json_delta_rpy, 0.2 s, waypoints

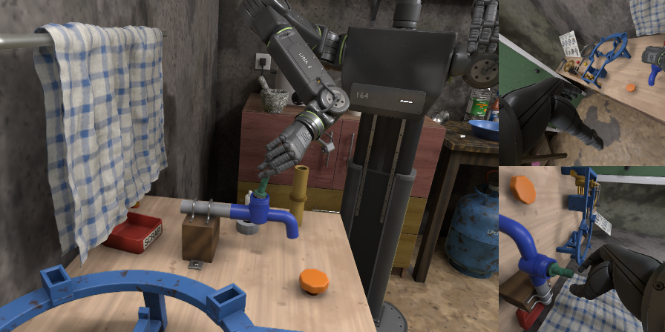R 575 -139 1050, 38 -70 -60, 88 47 1, 15, tips 13 20 104, 13 58 106, 5 36 62, -8 34 56, -18 33 51. L 411 168 1307, 0 0 -100, -100 0 0, 81, tips 13 10 103, 18 -89 104, 3 -89 105, -11 -90 102, -24 -88 86. Base. Camera 1178 146 1315, -82 -43 -36, -49 87 6

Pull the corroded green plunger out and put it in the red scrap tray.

{"right": {"position": {"x": -3.9, "y": 7.0, "z": -20.0}, "rotation": {"roll": -4.7, "pitch": -4.1, "yaw": 0.7}, "thumb": {"thumb_x": 0.3, "thumb_y": -1.0, "thumb_z": 0.4}, "index": {"index_x": 0.1, "index_y": 0.9, "index_z": -0.1}, "middle": {"middle_x": 0.0, "middle_y": -0.7, "middle_z": 0.9}, "ring": {"ring_x": 0.0, "ring_y": 0.0, "ring_z": 0.1}, "little": {"little_x": 0.6, "little_y": 0.1, "little_z": -0.9}}, "left": {"position": {"x": 0.1, "y": 0.5, "z": -0.1}}, "base": {"forward": 0.2, "left": -0.1, "turn_left": 0.0}}
